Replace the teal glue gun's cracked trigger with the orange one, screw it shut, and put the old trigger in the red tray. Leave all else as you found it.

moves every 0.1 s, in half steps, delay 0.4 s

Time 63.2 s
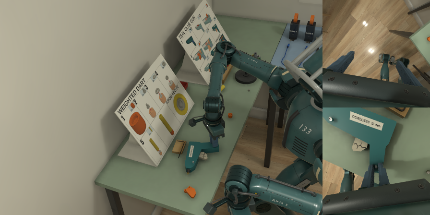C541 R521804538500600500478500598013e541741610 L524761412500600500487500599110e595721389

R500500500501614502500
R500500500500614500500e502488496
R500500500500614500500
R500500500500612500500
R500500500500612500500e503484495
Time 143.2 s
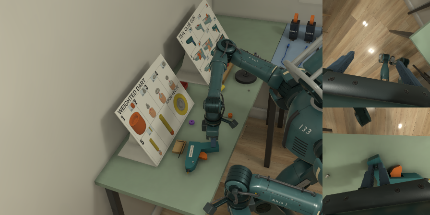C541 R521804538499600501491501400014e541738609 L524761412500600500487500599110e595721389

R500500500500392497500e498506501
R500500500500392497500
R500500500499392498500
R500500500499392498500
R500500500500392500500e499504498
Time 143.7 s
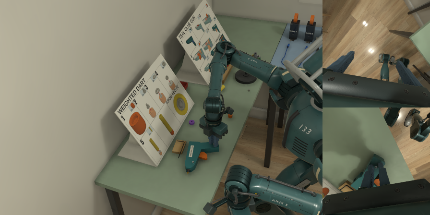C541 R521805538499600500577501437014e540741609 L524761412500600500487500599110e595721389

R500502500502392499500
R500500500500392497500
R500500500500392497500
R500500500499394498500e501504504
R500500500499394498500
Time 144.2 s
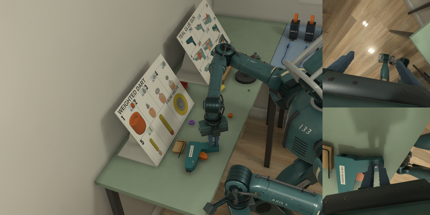C541 R521804538500600500596500529014e540743610 L524761412500600500487500599110e595721389

R500500500499392498500
R500500500500392500500
R500500500500392500500e500502500
R500500500502392499500
R500500500500392497500
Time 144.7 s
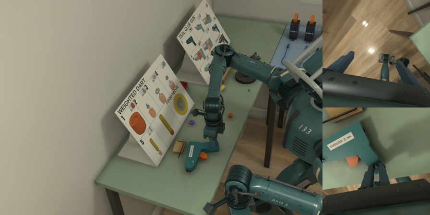C541 R521804538500600500530500595014e540745610 L524761412500600500487500599110e595721389

R500502500500394497500
R500504500499400498487
R500502500500436500500
R500500500500484500500e501494502
R500500500500542500500
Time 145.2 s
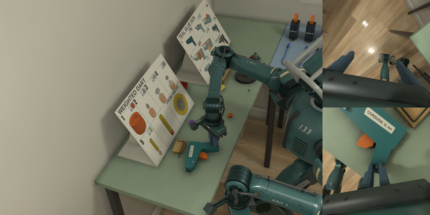C541 R521804538500600501437499578014e539747610 L524761412500600500487500599110e595721389

R500500500501584502500
R500500500501604502500
R500500500501606502500e500490497
R500500500500606503500
R500500500500608503500
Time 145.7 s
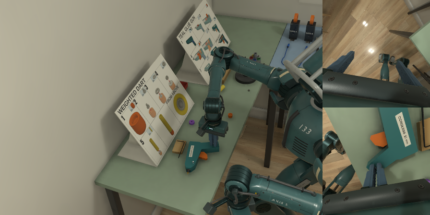C541 R521805538500600500414500552006e539747610 L524761412500600500487500599110e595721389

R500500500500608503500
R500500500500608500500e502490499
R500500500500608500500
R500500500500608503500
R500500500500606503500
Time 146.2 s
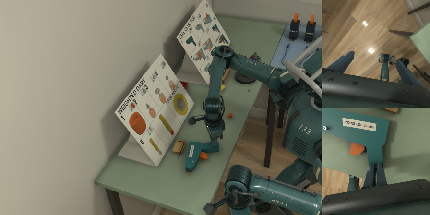C541 R521805538500600501493499600006e539746610 L524761412500600500487500599110e595721389

R500500500501606502500e502486499
R500500500500608500500
R500500500500608503500
R500500500500608503500
R500500500501606502500e502488499
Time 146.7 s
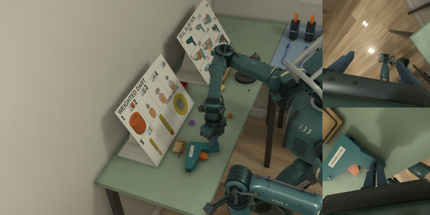C541 R521805538500600501578500562006e540744610 L524761412500600500487500599110e595721390

R498500501501608502500
R498500501500608503500
R500500500500608503500
R500500500501606502500e502488499
R500500500500608500500
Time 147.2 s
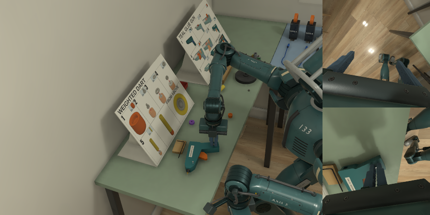C541 R521805538500600501595500470006e540742609 L524761412500600500487500599110e595721389

R500500500501608502500
R500500500500608503500e502486496
R500500500500608503500
R500500500501606502500
R500500500500606500500
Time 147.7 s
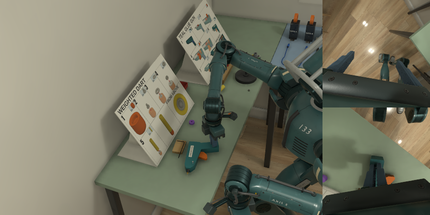C541 R521805538500600501528501404006e541739609 L524761412500600500487500599110e595721389

R500500500500608500500e502486493
R500500500501608502500
R500500500501608502500
R500500500500600503500
R500500500498564501500
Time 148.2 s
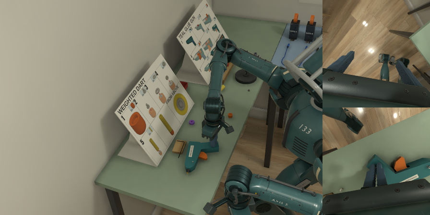C541 R521805538499600501437500423006e541737608 L524761412500600500487500599110e595721389

hold
R500500500500504500500
hold
hold
R500498500500456500510e500498500
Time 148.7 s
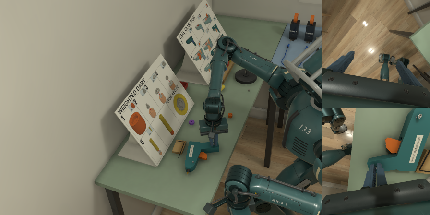C541 R521805538499600501400499497006e541734608 L524761412500600500487500599110e595721389

R500496500502414499508
R500498500500394497500
R501500502500392497500
R500500500499392498500
R500500500500392500500e500508503
R500500500499392498500
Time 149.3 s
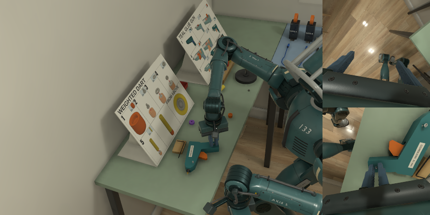C541 R521805538499600501405500469014e541734608 L524761412500600500487500599110e595721389

R500500500499392498500
R500500500499394498500
R500500500500392500500e498506501
R500500500500392500500
R500500500500392500500
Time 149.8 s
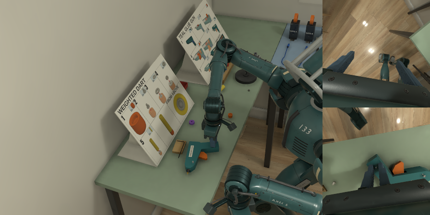C541 R521805538500600501472501404014e541738609 L524761412500600500487500599110e595721389

R500502500500392497500
R500500500500394497500e497506497
R500500500499394498500
R500500500499392498500
R500500500500392500500
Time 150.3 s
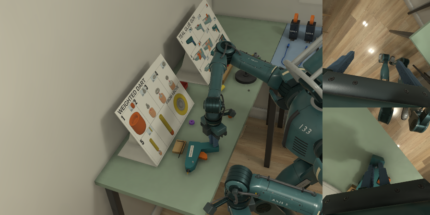C541 R521805538499600500564501423014e540740609 L524761412500600500487500599110e595721389

R500500500500392500500e499504498
R500500500500392497500
R500500500500392497500
R500500500499392498500
R500500500500392500500e499504498
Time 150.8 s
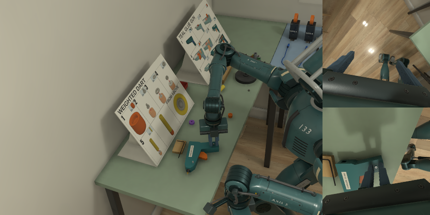C541 R521805538499600500600501509014e540743610 L524761412500600500487500599110e595721389

R500500500502392499500
R500500500500392497500
R500500500499392498500
R500500500499392498500e500504500
R500500500500392500500
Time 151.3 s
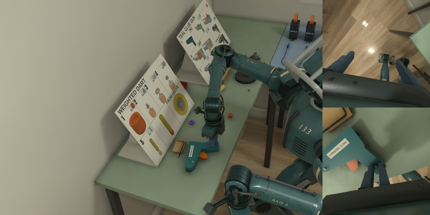C541 R521805538500600500548500588014e540745610 L524761412500600500487500599110e595721389

R500500500500392500500
R500502500500394497500
R500504500500400497487e497502497
R500502500500436500500
R500500500500484500500
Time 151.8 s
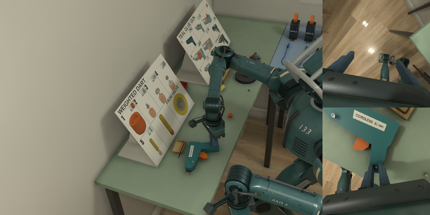C541 R521805538499600501454499589014e539747610 L524761412500600500487500599110e595721390

R500500500500542500500
R500500500501584502500
R500500500501604502500
R500500500501606502500e500490497
R500500500500608503500
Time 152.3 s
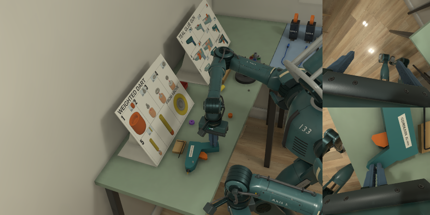C541 R521805538500600501409499542006e539748610 L524761412500600500487500599110e595721389

R500500500500608503500
R500500500498608501500
R500500500500608500500e502490499
R500500500500608500500
R500500500500608503500
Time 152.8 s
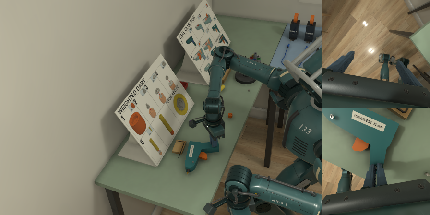C541 R521805538500600501474499596006e539746610 L524761412500600500487500599110e595721389

R500500500500608503500
R500500500501606502500e500488497
R500500500500606500500
R500500500500608503500
R500500500500608503500
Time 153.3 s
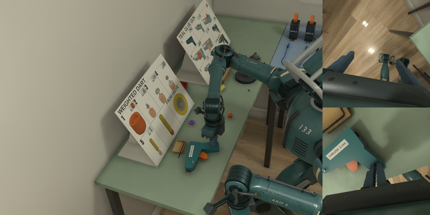C541 R521805538500600501565500576006e540745610 L524761412500600500487500599110e595721390

R500500500501608502500e502488499
R500500500501606502500
R498500501501606502500
R498500501500608503500e502488496
R500500500501610502500
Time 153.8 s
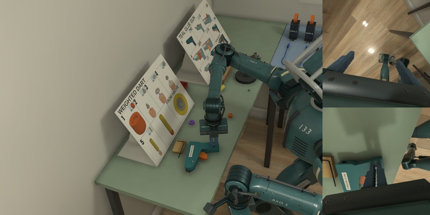C541 R521805538499600500599501488006e540743610 L524761412500600500487500599110e595721389

R500500500501608502500
R500500500501606502500
R500500500501606502500e502488499
R500500500501608502500
R500500500501608502500
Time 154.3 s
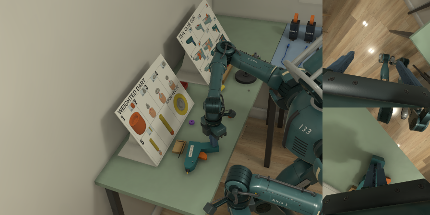C541 R521805538499600500546501411006e540740609 L524761412500600500487500599110e595721389

R500500500501608502500e502486496
R500500500501608502500
R500500500501608502500
R498500501498608501500e504486499
R500502503498602501500
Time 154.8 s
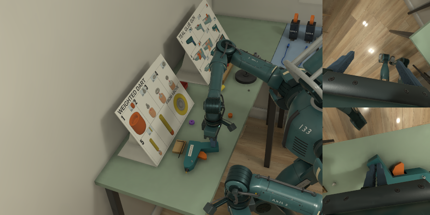C541 R521805538499600501453500412006e541738609 L524761412500600500487500599110e595721389

R501500502501566502500
hold
hold
hold
R500500500500480500500
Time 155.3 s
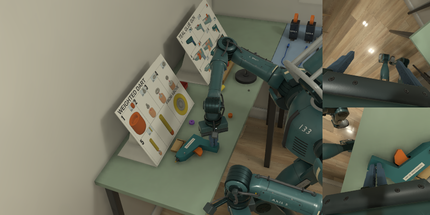C541 R520805538499600500401499488006e542734608 L524761412500600500487500599110e595721389

R500500500500462500500
R500502500499452498500
R500502500502452499500
R500500500502452499500
R500500500500454500500
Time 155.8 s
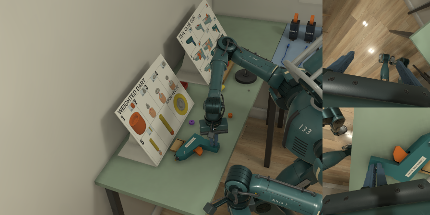C541 R521805538499600501400499494006e541734608 L524761412500600500487500599110e595721389

R500502500500472500500
R500500500500490500500
hold
hold
R506500511
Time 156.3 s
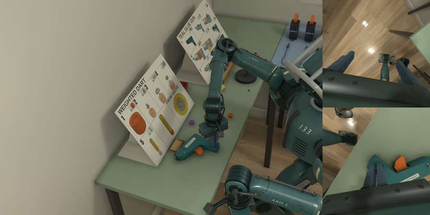C541 R521805538499600501412500453006e541736608 L524761412500600500487500599110e595721389

R513500520
R518500526
R517500525
R517500525e519496521
R516500523
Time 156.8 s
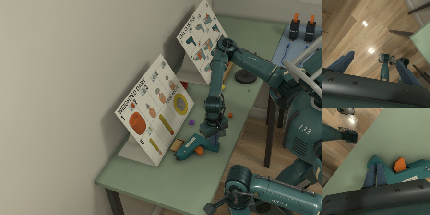C541 R521805539499600500414500449006e542736609 L524761412500600500487500599110e595721389

R510500515
hold
R501500502
hold
R500500500502500499510
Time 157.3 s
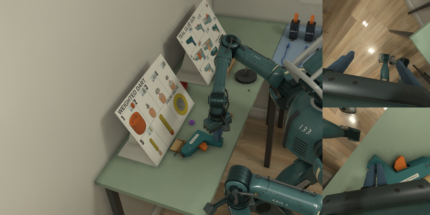C541 R526805545499600500414499449006e546737616 L524761412500600500487500599110e595721389

R500500500502500499507
R500500500500500500500
R500500500
R500500500500492500500
R500496500500454500500
R500494500499412498500
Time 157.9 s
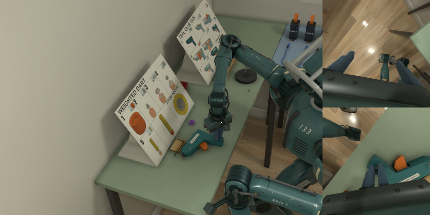C541 R526805546500600501414500449013e547737616 L524761412500600500487500599110e595721390

R500496500499392498500
R500500500500388497500e498506501
R499500498502386499500
R499500498500386500500
R500500500499386498500
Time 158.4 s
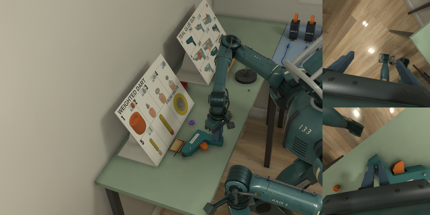C541 R526804546499600501434500424013e547738617 L524761412500600500487500599110e595721390

R501500502499386498500e501508504
R500500500499388498500
R500500500499388498500
R500500500500388497500e497502497
R500500500502386499500
